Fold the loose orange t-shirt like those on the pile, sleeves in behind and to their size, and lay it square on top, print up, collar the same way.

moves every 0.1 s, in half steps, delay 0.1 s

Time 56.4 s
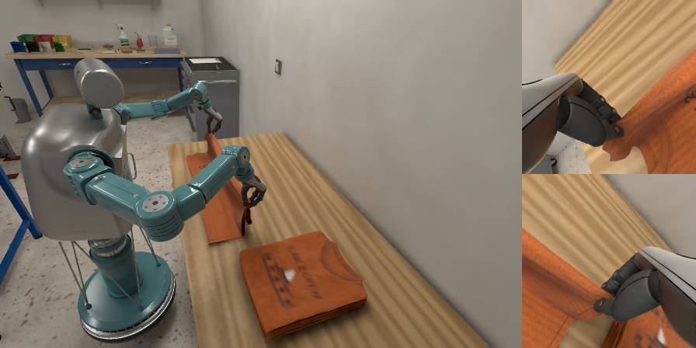C534 R500654428476597492591525532000t516534624i521548625m507548625e448609362 L447655572476597492409475468001t515466625i521451625m506450626e372632584

R536544511494500516500 L535544512494500516500
R538546512493500517500 L536546513493500517500
R538548512493500517500 L539546513494500519500
R539546513494500516500 L539546513495500517500
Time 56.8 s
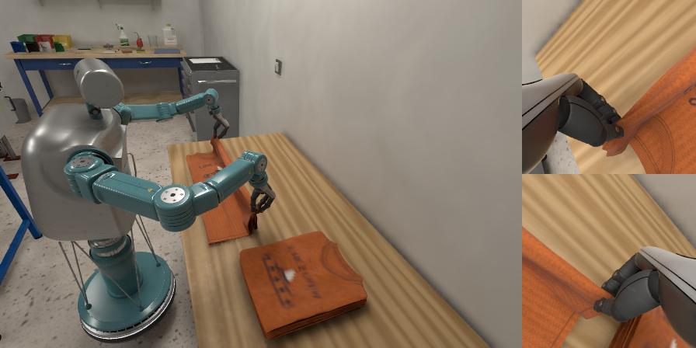C534 R508664430464592488587538530000t515534624i521548625m507548625e453612373 L454664575464592486413461470001t515466625i521451625m506450626e381633580

R539544513497500513500e521510570 L539544513497500513500
R539542513496500507500 L539542513498500509500
R539540510496500504500 L536540513499500504500
R536540511497500503500 L535540512500500503500
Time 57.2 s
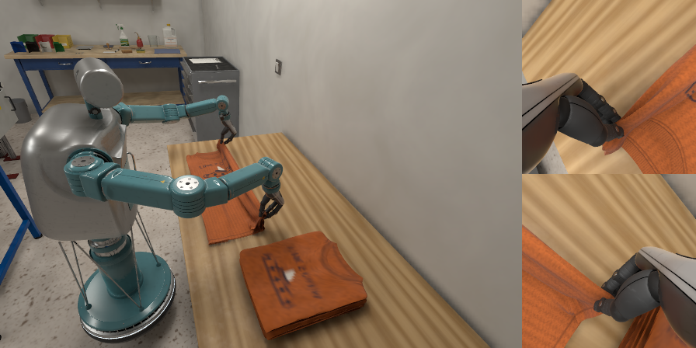C534 R515673433456588485583547529000t515534624i521548625m507548625e458615388 L462673577455588484417452471001t515466625i521451625m506450626e392632572

R533536511499500501500 L532538512
R529532510 L528532511
R523526507 L522526509
R520518504 L516520506
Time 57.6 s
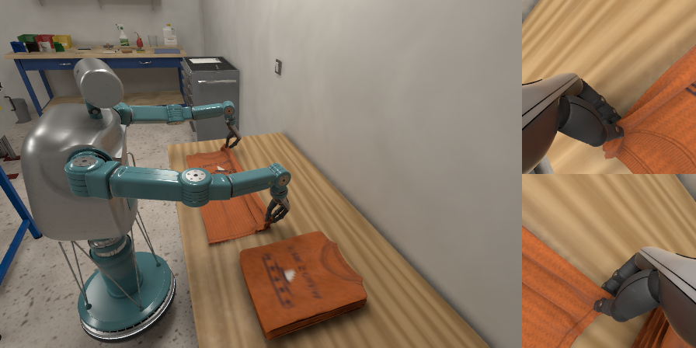C534 R522680435454587484582549529000t515534624i521548625m507548625e459619404 L469681580454587483418451471001t515466625i521451625m506450626e400630565

R514516502e488506589 L514516505
R506512502e487504574 L509510505
L504504501
hold
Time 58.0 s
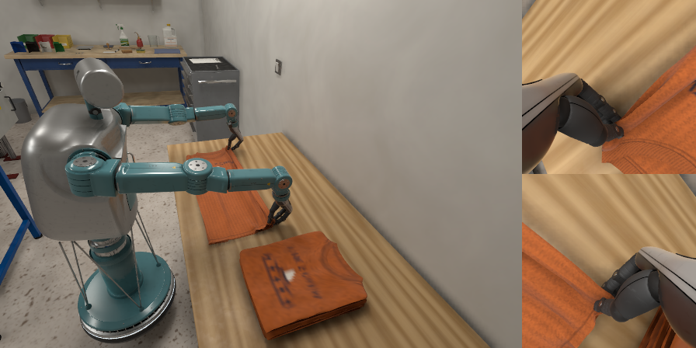C534 R524683436454587484582549529000t515534624i521548625m507548625e457620420 L471684581454587484418451471001t515466625i521451625m506450626e405628560

hold
hold
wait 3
L500502500
hold
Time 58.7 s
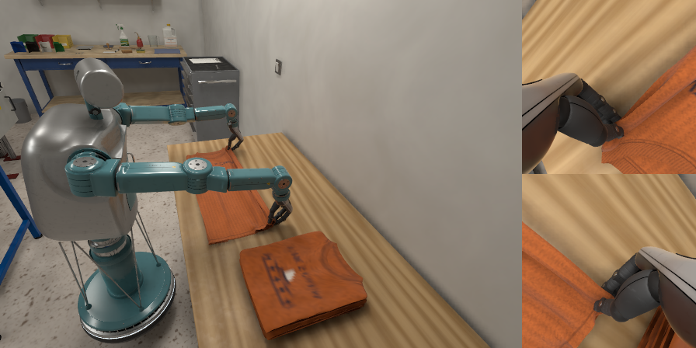C534 R524683436454588484583548529000t515534624i521548625m507548625e457620420 L471684580454588484417452471001t515466625i521451625m506450626e405628560

hold
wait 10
R506498500500500497500t503527489i498484492m498492495e508500461 L500498500500500497500t503470488i498517492m499508495
R506496500502500494500t501509497i500503500m498507500e514500421 L501494501501500496500t501490497i500498500m498492500
R501496499504500493500t500482501i501531503m498532502 L500492503502500494500t500518501i500472502m498469502
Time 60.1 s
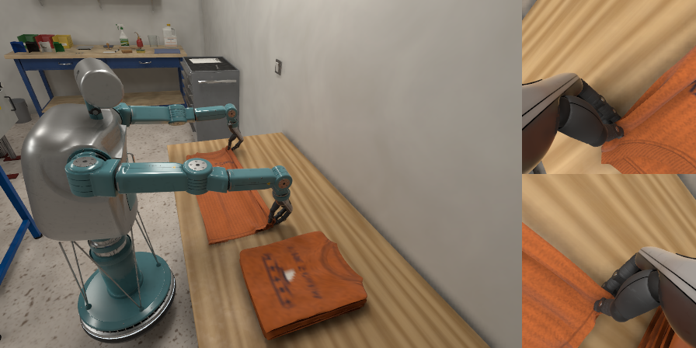C534 R525683436455588484583547529000t515534624i521548625m506548625e458620418 L471684580455588484417452471001t515466625i521451625m505450626e404628561

R500494500504500493500t499468501i500542501m500536502 L501492501502502491500t501532500i500459501m500466501
R501496501502500491500t499468500i499533499m500526500 L501496501502502491500t500534499i499468499m500476499
R501494501502500491500t500483498i499516497m500515498 L504494501502500491500t500518498i500483497m500486498
R503494500505500491500t500495499m500508499 L501492501502500491500t500505499i500495498
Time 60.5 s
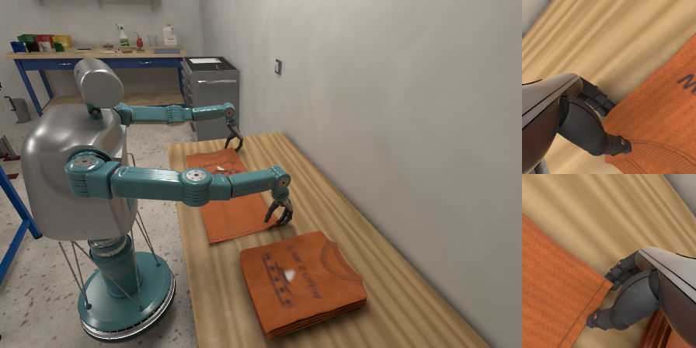C534 R525682436460591486586542530061t515508626i521586627m504582627e459620404 L472682581460591486414457471061t515492626i521414627m504417627e400631564

R501492501505500491500 L501492501504500490500
R501494501504500490500 L501492501504500490500
R501494501502500491500 L503494500502500491500
R501494501504500493500 L501492501502500491500
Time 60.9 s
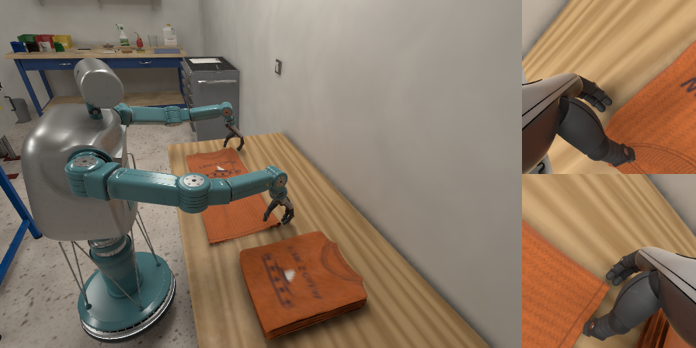C534 R526681436467594488588535531072t515503624i521590625m504590626e459620397 L472681581466593488412464470072t515497624i521409625m504410626e396633568

R500492500504500493500 L500492500502500491500
R500492500502500491500 L500494500502500491500
R500492500504500493500 L501494499502500491500
R500494500504500493500 L501494499504500493500
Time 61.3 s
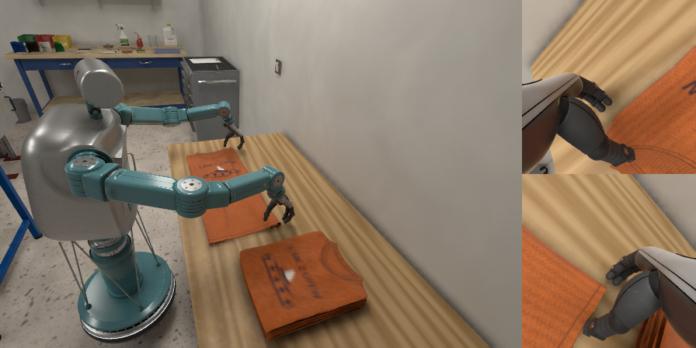C534 R526680436473596490590529531072t515503625i521590625m504590626e459619392 L473679581472596490410471469072t515497624i521409625m504410626e393635570

R501494499504500493500 L500496500502500494500
R501496501
L500498500
hold
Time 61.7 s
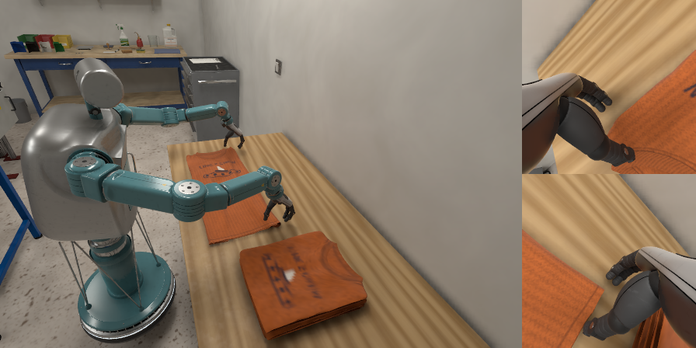C534 R526678436477597492592524532072t515503625i521590625m504590626e458619388 L473678581477597492408475468072t515497624i521409625m504410626e391636571

hold
hold
R496482499501500493500 L499484499502500494500e487494512
R493464499503500487500 L497464497505498486500
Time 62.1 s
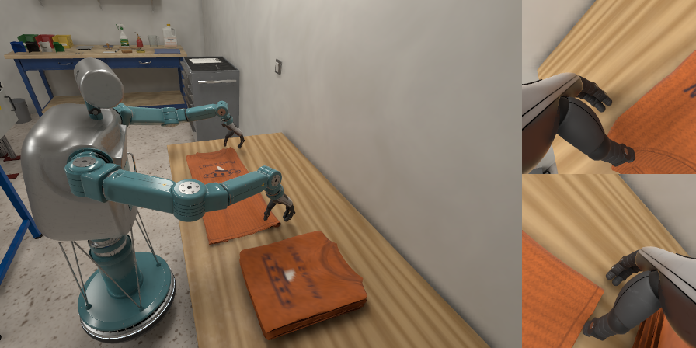C534 R526678437477597492592524532072t515503625i521590625m504590626e458619388 L473678581477597492408475468072t515497624i521409625m504410626e391636572

R487448499506500481500 L493450496506498481500
R482442500507500480500 L490448491507498480500
R474438499505500486500 L484448485505500486500
R466436496504500493500 L476448479502500491500
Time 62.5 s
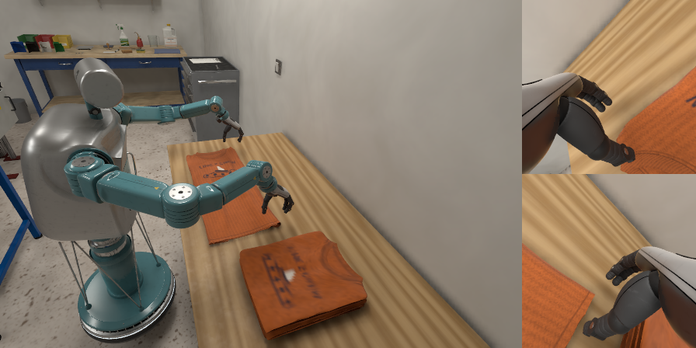C534 R524667437491600496594510533072t515503625i521590625m504590626e456615379 L472668580490599497406490467072t515497624i521409625m504410626e384636577

R456436496502498494500 L467448471502500494500
R447438490502498494500e479472455 L457450464502500494500
R438442488502500494500e476470455 L446456458502500494500
R431448487501500496500 L439462454501500496500
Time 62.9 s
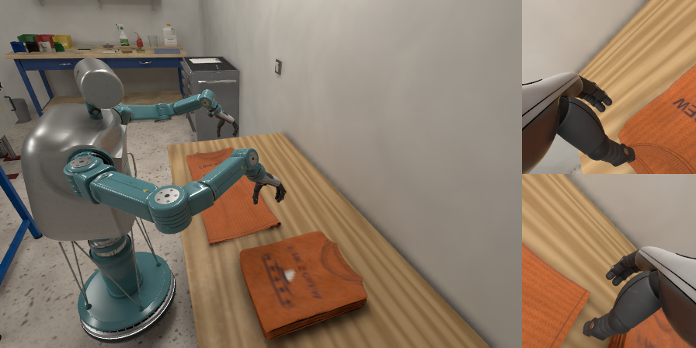C534 R514654435496600498594504533072t515503625i521590625m504590626e452610369 L464657573496600499406496466072t515497625i521409625m504410626e378635581

R430456486503500497500 L438472453500500497500
R431466484503500497500 L441480453500500497500
R440476487 L446488458500500497500
R453482490500500500500 L457494467
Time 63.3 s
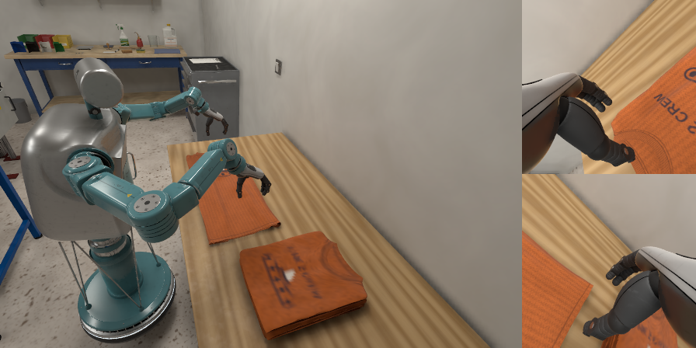C534 R500645432500600500594500533072t515503625i521590625m504590626e445607359 L452651564500600500406500466072t515497625i521409625m504410626e370634584

R473490495500500500500 L476498482500500500500
L493500493
hold
hold
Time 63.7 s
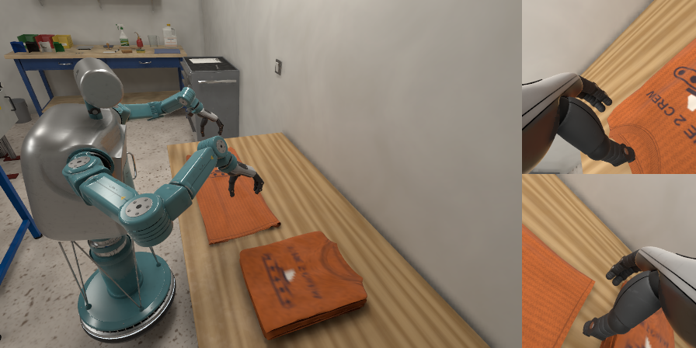C534 R495643431501600500594499533072t515503625i521590625m504590626e443606356 L447651560501600500406501466072t515497625i521409625m504410626e367634585

L500500500
B500498503
B498490511
B496479523
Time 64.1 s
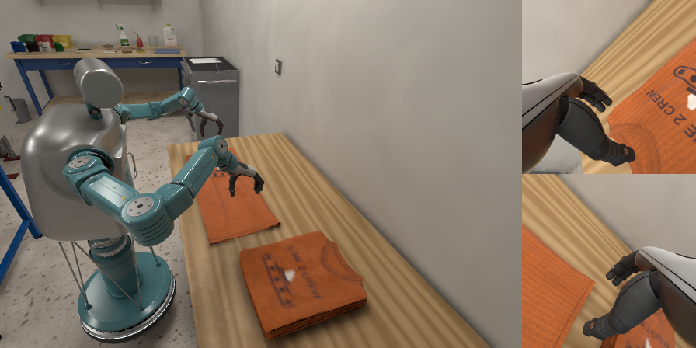C534 R495643432501600500594500534072t515503625i521590625m504590626e443606356 L447651560500600500406500466072t515497625i521409625m504410626e367634585

B494468535
R500500497 B493458545
B492450553
B491444560
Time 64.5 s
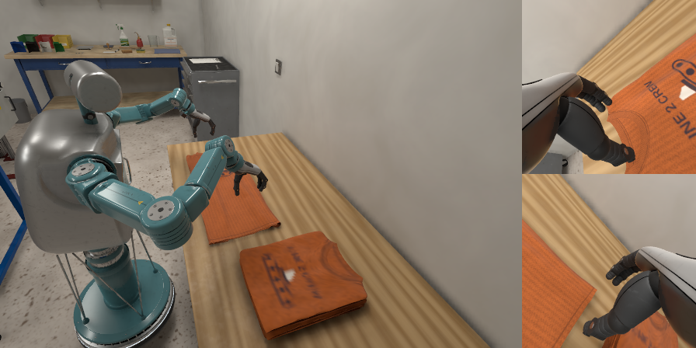C534 R499643434501600500589500545072t515503625i521590625m504590626e455606354 L436651556500600500411500455072t515497625i521409625m504410626e356634574

B490440566
B490437569
B491437569
B491439567
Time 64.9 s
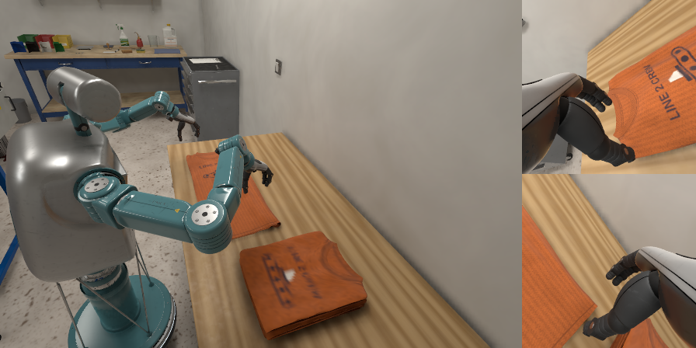C534 R506643440501600500578500562072t515503625i521590625m504590626e478606352 L418651546500600500422500437072t515497625i521409625m504410626e337634548

B492442563
B492447557
B493455550
B494464540
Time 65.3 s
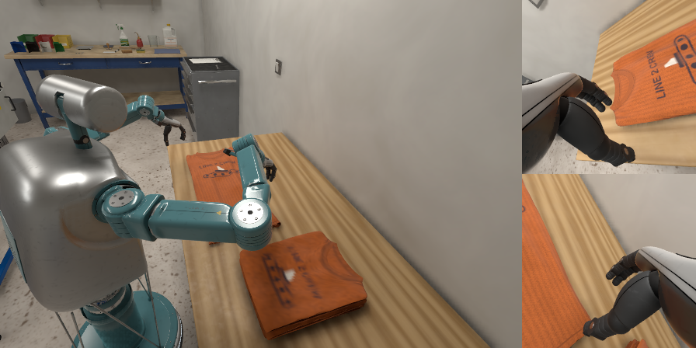C534 R511643446500600500565500576072t515503625i521590625m504590626e501606355 L405650534500600500435500424072t515497625i521409625m504410626e324634519

B495473529
B497484518
hold
hold
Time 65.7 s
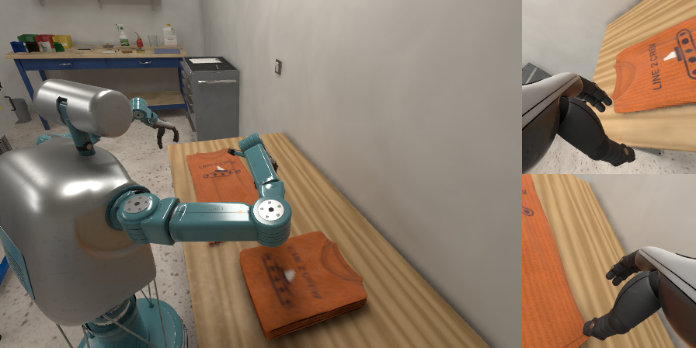C534 R513643449500600500559500581072t515503625i521590625m504590626e512606358 L400650529500600500442500419072t515497625i521409625m504410626e320634504

hold
hold
hold
hold
